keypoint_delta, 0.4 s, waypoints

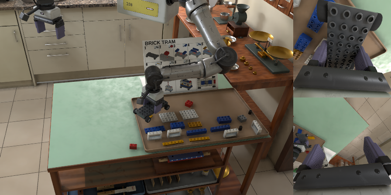R -375 521 1101, 0 100 0, -88 0 47, 94. L 57 869 1060, 1 100 1, -70 0 71, 63. Base. Camera 958, 2 61 79, 100 -4 0

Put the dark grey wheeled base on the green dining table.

R500500500 L345509443538501509463501487 B500500500
